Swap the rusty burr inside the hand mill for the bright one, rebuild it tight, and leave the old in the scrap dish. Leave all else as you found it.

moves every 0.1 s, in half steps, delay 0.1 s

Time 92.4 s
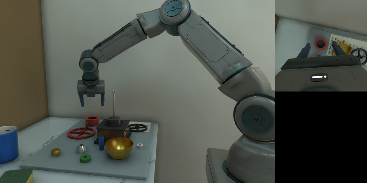C509 R448546455490587549598500519077e533461407

R551400436
R560418423
R568436411
R576456404
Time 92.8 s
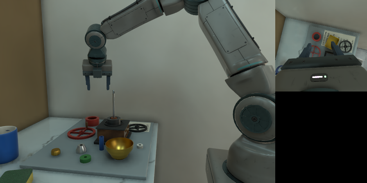C509 R460528439490586549598500520068e547447393

R579470402
R570484412
R552494432
R533500459
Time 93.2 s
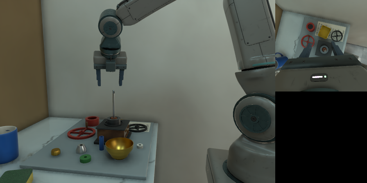C509 R475523422490586550598500519068e560439376

R514502483
hold
hold
hold
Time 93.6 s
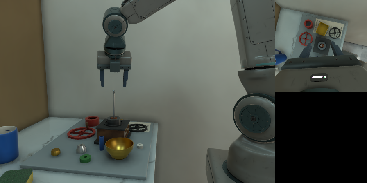C509 R477524420491586549598500519068e561438374

R499522498
R499550498
R498578501
R500590503
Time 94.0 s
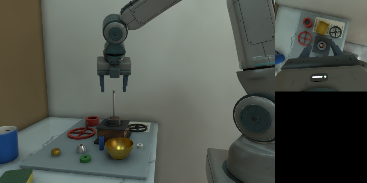C509 R476532420491587549598500519068e558439377

R501596502
R500594500
R500580500e460522539
R499562498e467520533
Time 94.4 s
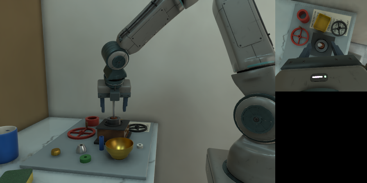C509 R477551420491587549598499519068e549444386

R500538500
R500520500
hold
hold
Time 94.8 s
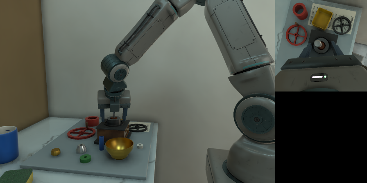C509 R477557420491587549598500519068e546446388

hold
R500500500500500500460
R500500500500500500460
R500500500500500500460
R500500500500500500490
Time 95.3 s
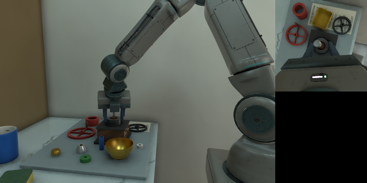C509 R477557420491587549598500519050e546446388

R500500500500500500490
R500500500500500500490
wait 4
R500472500
R500442500
R502416499
R502404499
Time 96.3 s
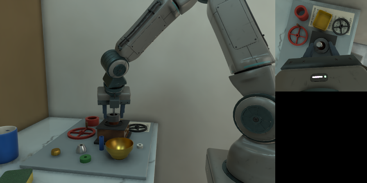C509 R477549420491587549598500519050e551443384

R500398500
R500396500
R500396500
R499398498
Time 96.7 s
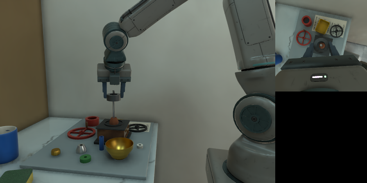C509 R477529420491587549598500519050e560438375

R496406498
R485420494
R450448482
R413476469
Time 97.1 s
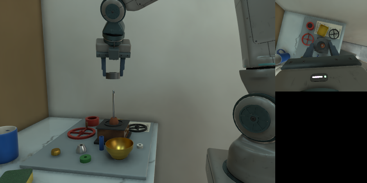C509 R474510419491587549598500519050e561438373

R387498462
R380504457e397544561
R380514455
R386532458
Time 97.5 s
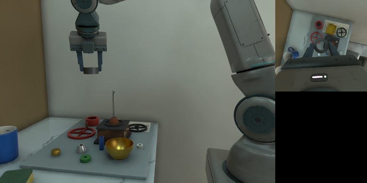C509 R451509410491587549598499519050e541447385

R408566465
R435594476
R470614489
R490626498
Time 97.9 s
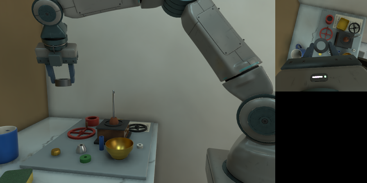C509 R434524403491587549598499519050e524457387

R501630502e470532520
R501630502e466536521
R501628502e462540517
R502622499e459542511
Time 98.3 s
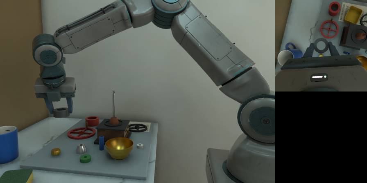C509 R434552404491587549598500519050e516465391

R502600499e465540508
R502574499e474532506
R502546499
R501526502
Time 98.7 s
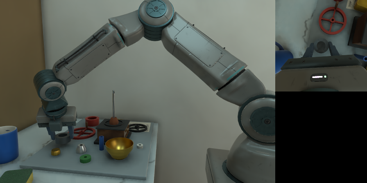C509 R434571403491587549598500519050e510472392

hold
hold
R500506500500500500513
hold
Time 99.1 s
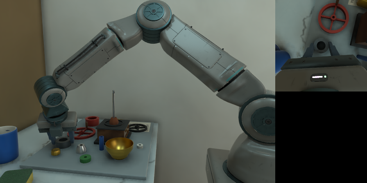C509 R434572403491586549598500519050e510472392

hold
hold
R503494500
R500470500
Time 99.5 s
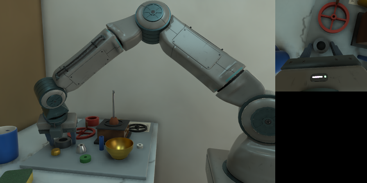C509 R434573403491586549598500519063e510472392

R501440502
R507404502
R515384506
R529372510
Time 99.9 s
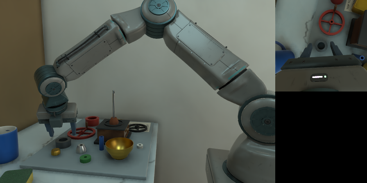C509 R435559404490586549598500519063e517464390

R541376515500500500483e574438495
R561386522
R577400529
R595418535
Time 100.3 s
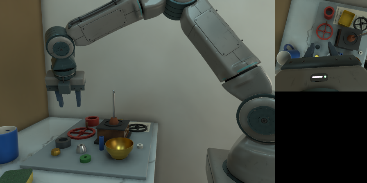C509 R443537407490586549598500520046e530454389

R606436539
R613458543
R610476540
R584496531
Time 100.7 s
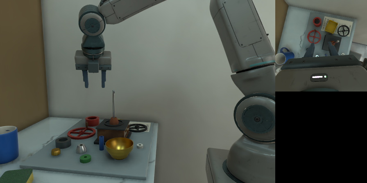C509 R467522416490586550598500519046e557440378

R552508519
R523510509499500498500
R508504504
hold
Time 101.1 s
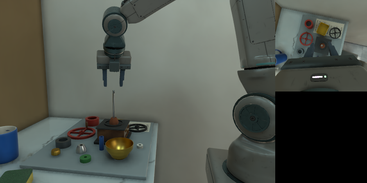C509 R476523419490586549598500519046e562438374

hold
R498526501
R498552501
R500580503
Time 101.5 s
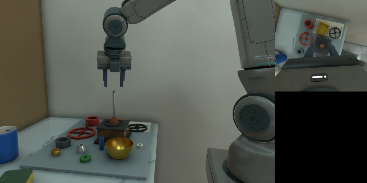C509 R477527420490587549598500519046e560439376

R500592503
R498600501
R497598503e453526550
R498584501
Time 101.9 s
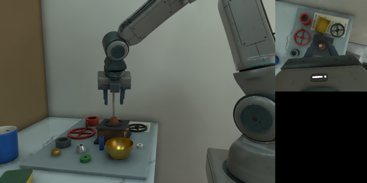C509 R476546420491587549598500519046e551443385

R501564502
R500538500
R500520500
hold
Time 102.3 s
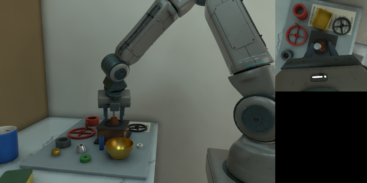C509 R476557420491587549598500519046e546446389

hold
hold
R500500500500500500460
R500500500500500500460
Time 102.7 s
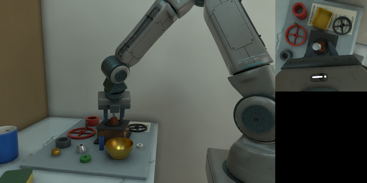C509 R476558421490587549598500519035e546446389

R500500500500500500465
hold
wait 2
R500474500
R500444500
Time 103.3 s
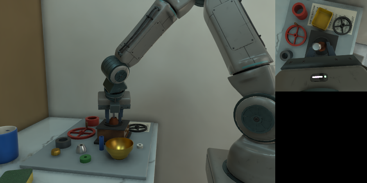C509 R476558420491587549598500519035e546446389

R502418499
R502406499
R500400500
R500398500
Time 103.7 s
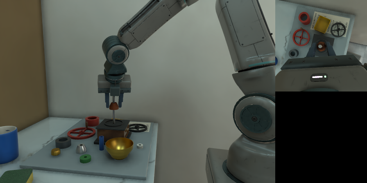C509 R476538420490587549598500519035e556440380

R500400500
R500402500
R500406503500506500500
R501416510500516500500
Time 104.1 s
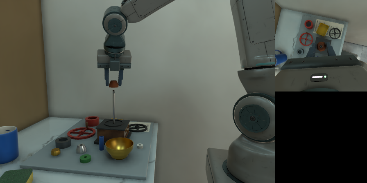C509 R476520420490587549598500519035e561438374

R497444531500546500500
R497474549500576500500
R494494560500592500500e417540591
R495500559502594499500
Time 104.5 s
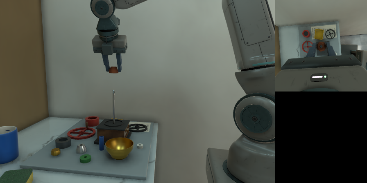C509 R476510429514587547596500472035e552442384

R497502558502594499500
R497506558500594500500
R497512558500596500500
R498518557502594499500
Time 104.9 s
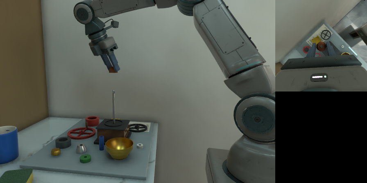C509 R475511441541587528556500417035e534455398

R497536555502592499500
R496556551500586500500
R497586537500558500500
R497612518501528502500
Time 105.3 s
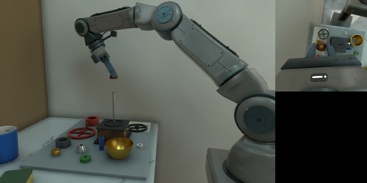C509 R474523451550586500502499400035e522471410

R500624503e499524527
R500626500
R500624503
R500616500500500500500
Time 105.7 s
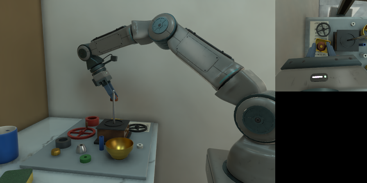C509 R474549452550587499498500400035e521477415

R499594498
R499566498
R500532500
hold
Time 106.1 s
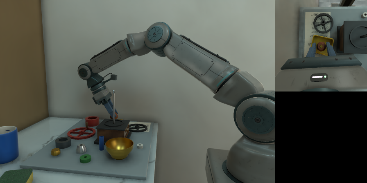C509 R474564452550586499498500400035e519482417

hold
R500498500
R500500500
R502510506
R505522509
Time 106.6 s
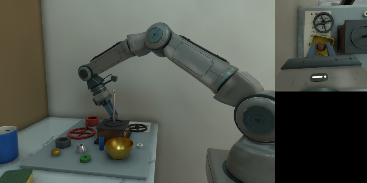C509 R474565452550587499498500400035e519482417

R505532509
R503536503
R500530500
R499522498
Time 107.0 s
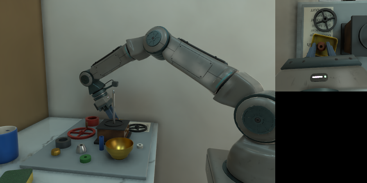C509 R475571453550587499498500400035e518485419

hold
R502506499
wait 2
R500504500
R500502500500500500510
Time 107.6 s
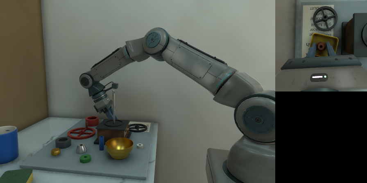C509 R474572453550587499498500400035e518486419

R500502500500500500506
hold
R500500500
R500494500
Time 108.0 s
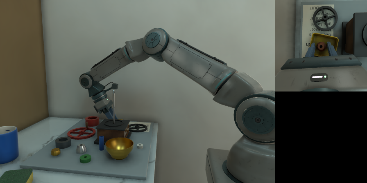C509 R474573453550587499498500400041e518486419

R500474500
R499450498500498500500
R498422494500496500500e517466489
R494412484500488500511
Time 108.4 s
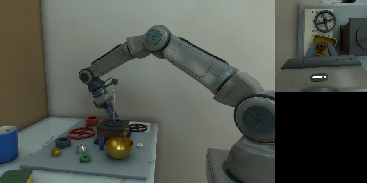C509 R474563453550587500500500400041e519482417

R485430455500462500500
R473460421500434500500
R463484400500416500500
R462494396500412500500
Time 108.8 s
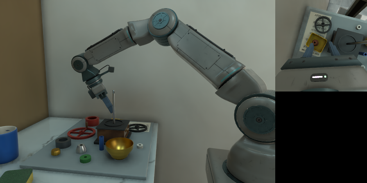C509 R469553439546587520539500408052e522469407

R462500393502410499500e512454446
R461500392500410500500
R459500393500410500500
R459500393500410500500
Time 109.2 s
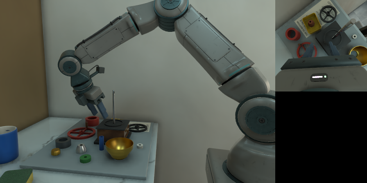C509 R461553417524586544587500451052e524460396

R458502391500410500500
R462508396499414498500
R470530418499432498500
R479554444500454500500e484512500
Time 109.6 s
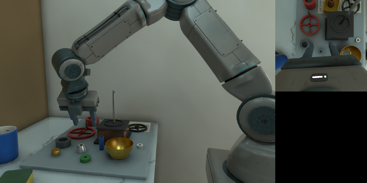C509 R454556396496586550600499509052e526456388

R488562473498476501500
R496554493
R503532500
hold
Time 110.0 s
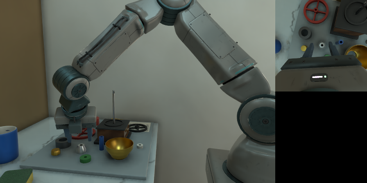C509 R453566392490587549598500520052e522460389

hold
hold
R500522506
R502542509
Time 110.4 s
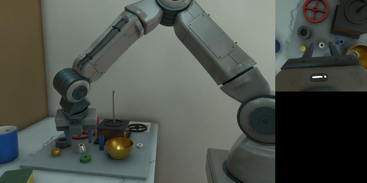C509 R453568393490587549598500519052e521460390

R504540507
R501522502
hold
hold
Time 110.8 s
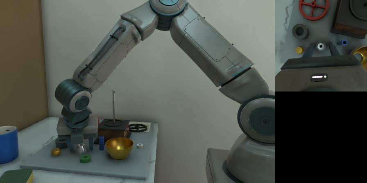C509 R453574393490587549598500519052e518463390

hold
R501500502500500500460
R501500502500500500460
R501500502500500500460
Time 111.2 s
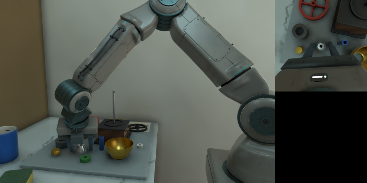C509 R453574393490587549598500519034e518463390

R500500500500500500490
R500500500500500500490
R500500500500500500490
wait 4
R500472500
R501440502
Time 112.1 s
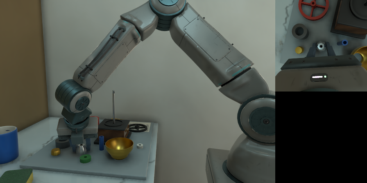C509 R453572394490587549598500519034e519462390

R503404503
R508384506e562450490
R512372514e571448487
R519372523e577450482
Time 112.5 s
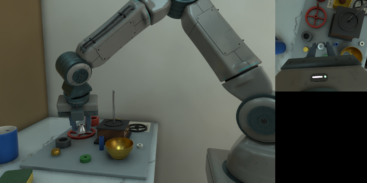C509 R455550395490587549598500519034e532452388

R530378532e582454476
R540386545
R553402560
R564420572
